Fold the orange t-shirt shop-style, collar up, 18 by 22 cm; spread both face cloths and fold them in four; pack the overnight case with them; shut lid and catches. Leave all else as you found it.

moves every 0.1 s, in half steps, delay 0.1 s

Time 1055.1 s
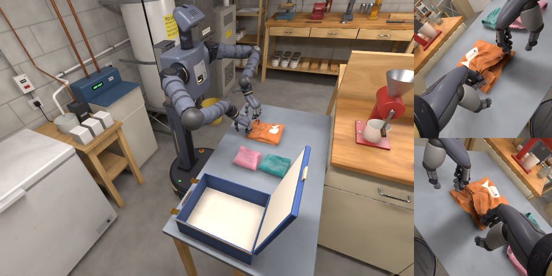C540 R534702501496599510600505495036t514522624i521572626m504572625r488573621l472575610e471628431 L551702535489599498438495578036t515478624i521428626m504428626r487427622l472425609e571635629

R496460500498500498500i500501500 L498462502500500496500r500499500l500499500
R496462500498500496500 L498462502500500496500
R498464502 L498462500
R500478500500500498500 L498478500498500498500
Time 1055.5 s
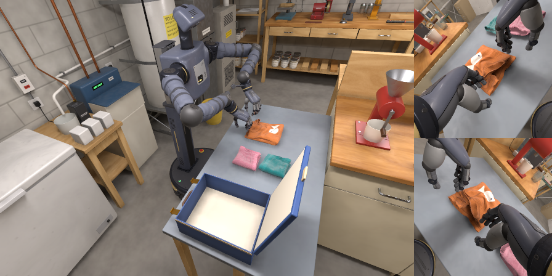C540 R533694501498600509600503495037t514521624i521573626m504573625r488573621l472575610e471623430 L551694535492600497438497578037t515479624i521427626m504427626r487426622l472425609e571631630

R500492500 L498492500
L500500500500500500500
hold
L502500500
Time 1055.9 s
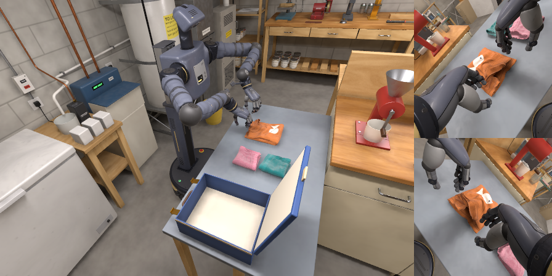C540 R533691501499600509600502495037t514521624i521573626m504573625r488573621l472575610e470622430 L551691535492600496438498578037t515479624i521427626m504427626r487426622l472424609e571630631

L513504494
L529508491502498502500r500501500l500501500
L537510488e503490494
L539508486500498502500t500499500m500501500
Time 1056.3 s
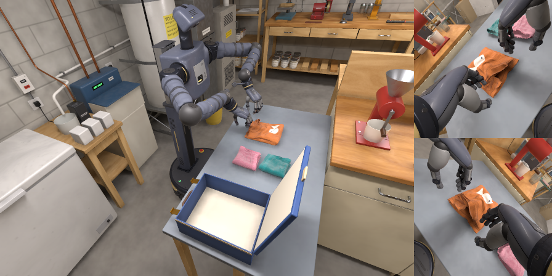C540 R533691501499600509600502495037t514521624i521573626m504573625r488573621l472575610e470622430 L554692534492600497437497578037t515479624i521427626m504427626r487426622l472424609e571630630

L537508486500498502500
L537508488500496502500
L535510488502496502500
L531514488
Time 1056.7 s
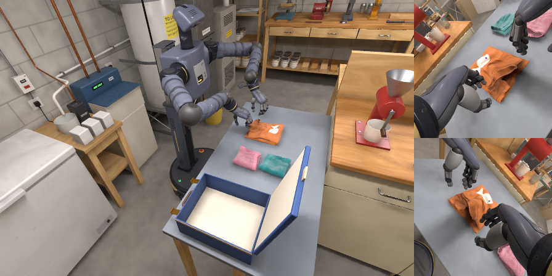C540 R533691501499600509600502495037t514521624i521573626m504573625r488573621l472575610e470622430 L562694531490599497436496577036t515478624i521427626m504428626r487427622l472425609e572629629

L525518489500498502500
L519522492500498504500
L513524492502498504500
L511526493502496502500
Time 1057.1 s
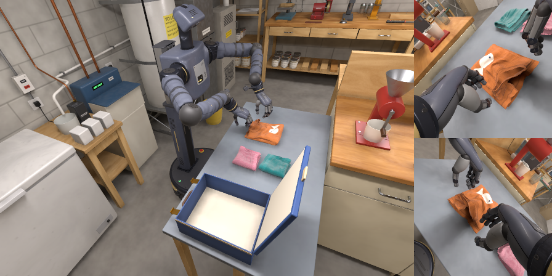C540 R533691501499600509600502495037t514521624i521573626m504573625r488573621l472575610e470622430 L568697529488599498435494576036t515478624i521427626m504428626r487427622l472425609e572630627

L509526493502496502500
L505526493
L502524496500498502500e501506490
L496520498500498502500
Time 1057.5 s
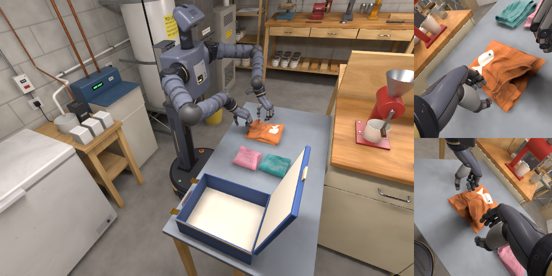C540 R533691501499600509600502495037t514521624i521573626m504573625r488573621l472575610e470622430 L570704527486599499433491574036t515478624i521427626m504428626r487427622l472425609e572633623

L494516501500500502500
L490514503502500502500
L488510503
L484506504
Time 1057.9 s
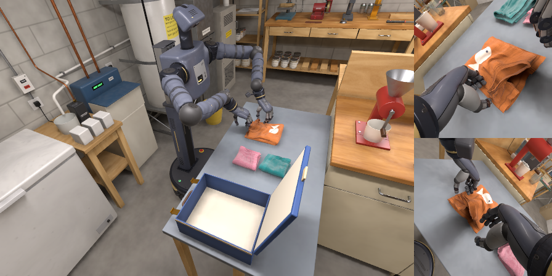C540 R533691501499600509600502495037t514521624i521573626m504573625r488573621l472575610e470622430 L568707528485599500433490573036t515478624i521427626m504428626r487427622l472425609e572634623

L482502504
L482500504
L482500504
L484500504
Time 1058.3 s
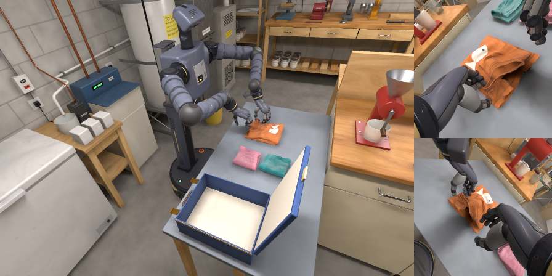C540 R533691501499600509600502495037t514521624i521573626m504573625r488573621l472575610e470622430 L565708528485599500433489573036t515478624i521427626m504428626r487427622l472425609e572636623

L484498504
L482498504
L482500504i500501500
L482500504500502500500
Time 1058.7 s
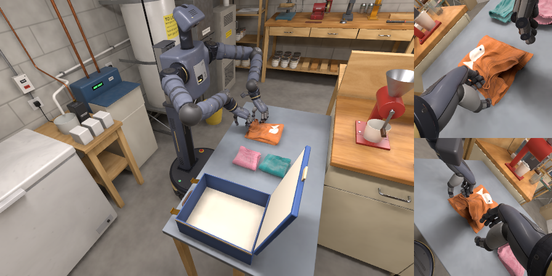C540 R533691501499600509600502495037t514521624i521573626m504573625r488573621l472575610e470622430 L561707529485599500433489573036t515478624i521427626m504428626r487427622l472425609e572636623

L482500504
L482500504500502500500
L482500504
L484500504498502500500
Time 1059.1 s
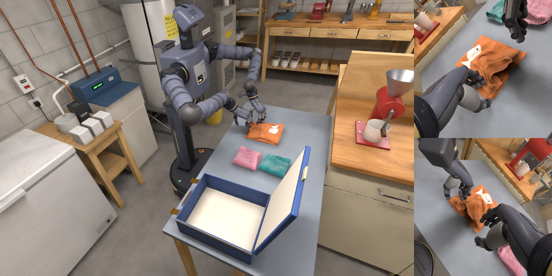C540 R533691501499600509600502495037t514521624i521573626m504573625r488573621l472575610e470622430 L558708530485599500434489574035t515478624i521428626m504428626r487427622l472425609e571637624

L484500504
L482500504500502502500
L482500504e502496496
L482500504500502500500
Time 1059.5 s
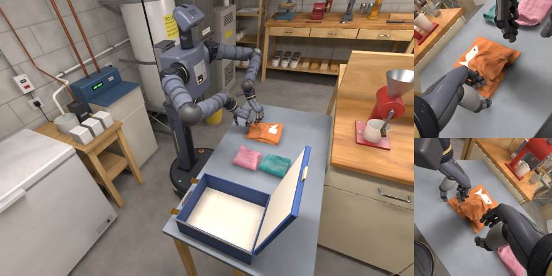C540 R533691501499600509600502495037t514521624i521573626m504573625r488573621l472575610e470622430 L554707531484599500435490575035t515478624i521428626m504428626r487427622l472425609e571638624

L484496504
L488492503500502500500
L494484503500502498500
L496478504498502496500t500501500i500499500
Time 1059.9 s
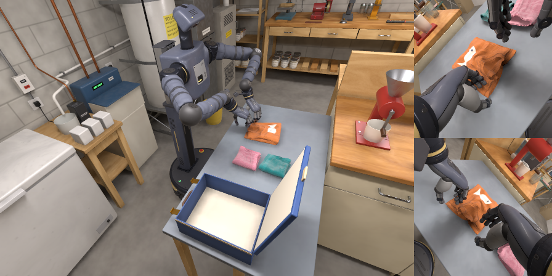C540 R533691501499600509600502495037t514521624i521573626m504573625r488573621l472575610e470622430 L551707532484599500435490576035t515478624i521428626m504428626r487427622l472425609e571638624

L498472504497502494500
L503468506497502494500m500499500l500499500
L503466506497502494500
L502468504497502494500r500499500
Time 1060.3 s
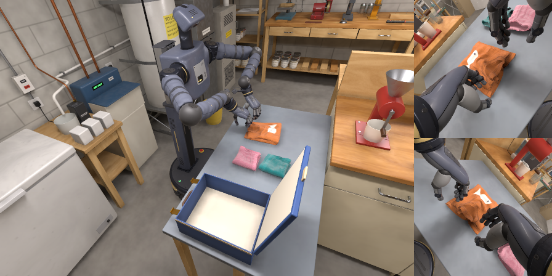C540 R533691501499600509600502495037t514521624i521573626m504573625r488573621l472575610e470622430 L551701532488599499436493577037t515479624i521427626m504428626r487427622l472425609e571635626

L504468504497502494500
L502468504498502496500
L500480504498502498500
hold
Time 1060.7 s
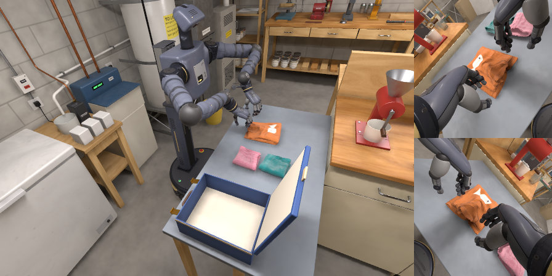C540 R533691501499600509600502495037t514521624i521573626m504573625r488573621l472575610e470622430 L552694533492600497437497578037t515479624i521427626m504427626r487426622l472424609e571632628

hold
hold
Le502494496
hold
R500500500e504492502 L500500500e500492498
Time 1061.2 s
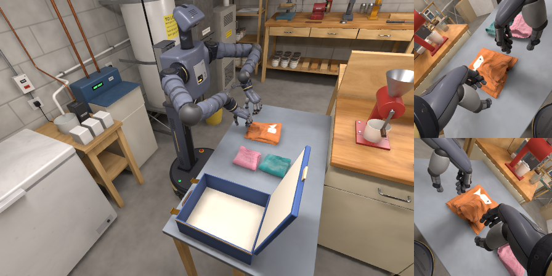C540 R533691501499600509600502495037t514521624i521573626m504573625r488573621l472575610e470622430 L552693534492600496438498578037t515479624i521427626m504427626r487426622l472424609e571631629

Re504490502 L500502500e498492498
R500502500e504490504 Le498490498
Re502492504 Le496490498
Re502490504 Le496486498
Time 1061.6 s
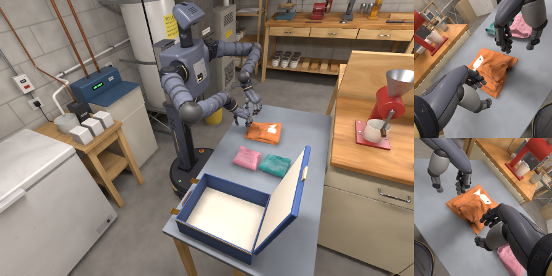C540 R533691501499600509600502495037t514521624i521573626m504573625r488573621l472575610e471620430 L552694533492600496438498578037t515479624i521427626m504427626r487426622l472424609e571629628

Re502488504 Le496484496
Re502488504 Le496484496
Re503486506 Le496484496
Re503486506 Le494484497
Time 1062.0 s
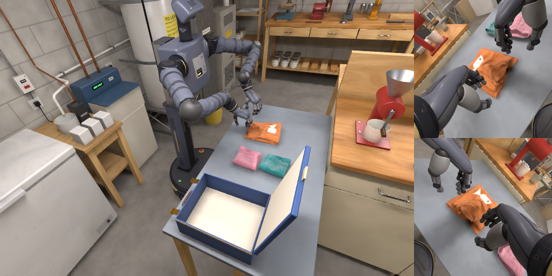C540 R533691501499600509600502495037t514521624i521573626m504573625r488573621l472575610e471617431 L552694533492600496438498578037t515479624i521427626m504427626r487426622l472424609e570625628

Re503486506 Le494484497
Re503486506 Le494484497
Re501488506 Le494484497
Re501486506 Le494482497
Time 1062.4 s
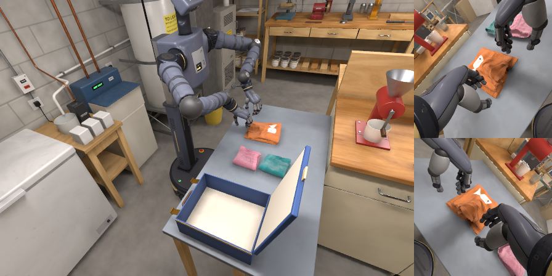C540 R533691501499600509600502495037t514521624i521573626m504573625r488573621l472575610e472614432 L552694534492600496438498578037t515479624i521427626m504427626r487426622l472424609e569623627

Re501484508 Le493482495
Re503484508 Le493480495
R498498500e501486508 L500498500e494482497
Re501490506 Le494488497
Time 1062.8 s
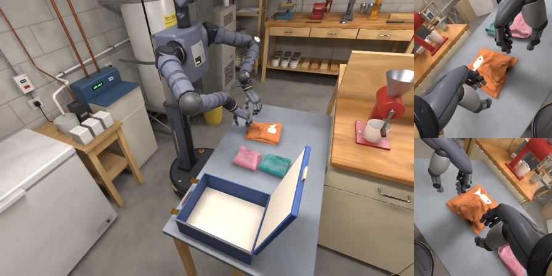C540 R533691501498600509600502495037t514521624i521573626m504573625r488573621l472575610e472611433 L552694533492600496438498578037t515479624i521427626m504427626r487426622l472424609e568618626

hold
Re502496502 Le498494498
hold
hold
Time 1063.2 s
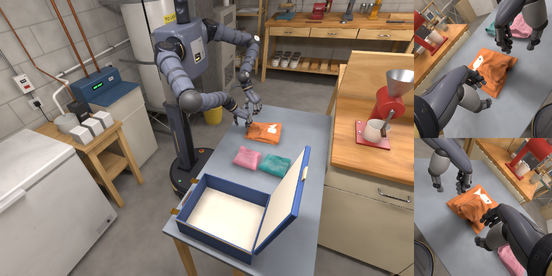C540 R533691501499600509600502495037t514521624i521573626m504573625r488573621l472575610e472609434 L552694533492600496438498578037t515479624i521427626m504427626r487426622l472424609e567617626

R500500500
hold
hold
R506508497500500496500t501498500i500501500m500501500r500502500l500502500 L500506496498498496500t500501500i500499500m500499500r500499500l501499500
R511520495499500492500t501497500i500502500m500503500r500503500l500503500 L499516494493496495500t500502500i500498500m500498500r500498500l501498500
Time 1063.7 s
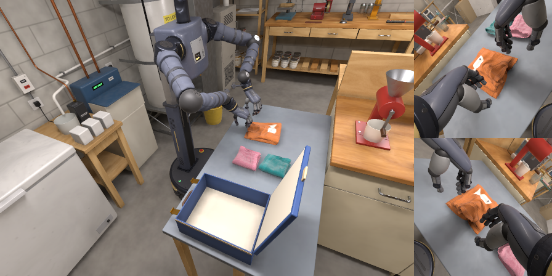C540 R533691501499600509600502495037t514521624i521573626m504573625r488573621l472575610e472609434 L552694533492600496438498578037t515479624i521427626m504427626r487426622l472424609e567616626

R513526494499500490500i500502500 L497520492493496493500l500498500
R516524496499500490500t500497500i500503500m500503500r500503500l500503500 L497520492493496493500t500503500i500498500m500498500r500498500l500498500
R515524494499500490500 L497520492493496493500
R513524494499500490500t500497500i500503500m500502500r500503500l500502500 L497520492491496493500t500503500i500498500m500498500r500498500l500498500
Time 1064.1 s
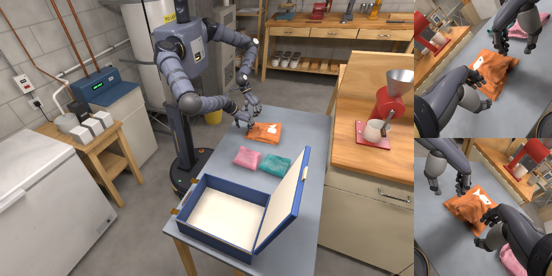C540 R536696500505600508600496495042t515518624i521575626m504576626r488576621l472578610e471614435 L551697532497600492436504576041t515481624i521425626m504425626r487424622l472422609e565622625

R513524494497500490500 L497520492491496493500
R515524494497500490500t500497500i500502500m500502500r500502500l500502500 L497520492493494493500t500502500i499498500m500498500r500498500l500498500
R513524494499500490500 L497520492493494493500
R514524496499500490500e497520508 L497520492493496493500i500499500
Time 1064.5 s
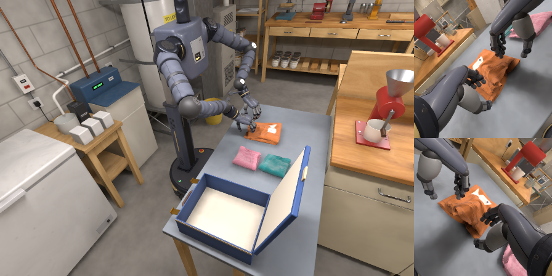C540 R540702499513599506599488495048t515515624i521579626m504578626r488579621l472581610e469620437 L551702529503599485433513573046t515484624i521423626m504423626r487422622l472420609e561629625

R508524497e501516508 L497520494495498494500
R502522500e503512508 L498520498
R500520500 L500522502
R500520500 L500522502
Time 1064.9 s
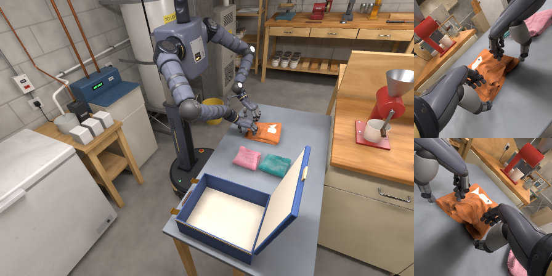C540 R542706498516599506599484495050t515514624i521579626m504579626r488579621l472581610e469623439 L551706528507598483433517572047t515484624i521422626m504422626r487422622l472420609e559632624

R500522500 L500522500e497506492
R500520500t500502500i500499500m500499500r500496500l501498500 L498520498t500498500i500501500m500501500r501504500l500503500
R502512500500500498500r500499500l501499500 L502512498t500499500r501501500l500501500
Rt500501500r500497500l500498500 Lr500503500l500503500
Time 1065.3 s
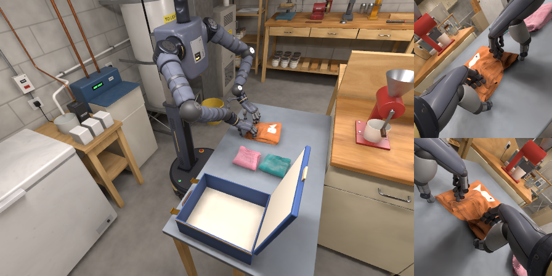C540 R542711498516599506599484495049t515514624i521579626m504579626r488579621l472581610e469625440 L551711528507598483433517572047t515484624i521422626m504422626r487422622l472420609e558633623

R504504500500500498500t501506500i500498500m500499500r500496500l500495500 L504504498500500498500t501495500i500503500m500502500r500505500l500505500
Rt501509499i500496499m500498499 L504504498498500498500t501492499i500504499m500502499
R506506497500500498500t501511499i500495499m500497499r500497500 L504506498t501489499i500505499m500503499
Rt500510499i500495500m500496500r500497500l500497500 L504504498t500493499r500503500l500503500
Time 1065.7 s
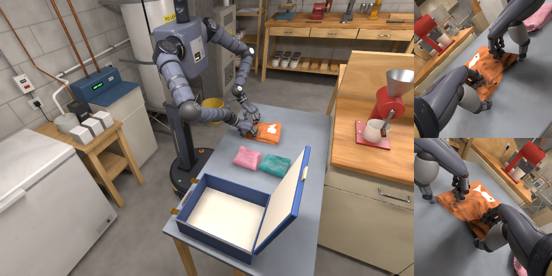C540 R542711498517598506598483495044t515518624i521577625m504577625r488574622l472576610e469626441 L551711528507598482433518572041t515481624i521425625m504424625r488427622l472425609e558634623

R504502500500500498500i500496500m500497500r500497500l500497500 L504502498498500498500t500493499i500504500m500503500
Rt500505499i500495500m500497500r500496500l500496500 Lt500495499i500505500m500503500r500503500l500503500
R502502500500500498500t500504499i500495499m500496499r500496500l500496500 L502502500t500495499m500503500
R504502500500500496500t500504499i500495499m500496500l500496500 L502502498500500498500t500496499i500504499m500503500r500503500l500503500
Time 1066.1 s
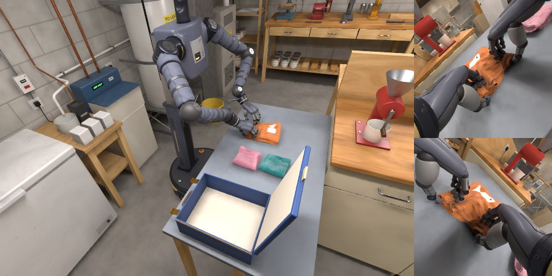C540 R543711498519598506598482495030t515528623i521572625m504573625r488571621l472573610e469626441 L552711527508598481433520572029t516472623i521429625m504428624r488430622l472428609e557634623

Rr500497500 L502502498498500498500t500497500i500504500m500503500r500503500l500503500
R502502500502500498500t500503500i500497500m500498500l500498500 L502502498498500498500t500497500
R502502500500500498500m500498500r500498500 L502502498498500498500i500503500m500502500r500502499l500502500
R504502500500500498500t500502500i500497500m500498500l500498500 L502502498498500498500t500496499i500504499m500503500r500503499l500503500
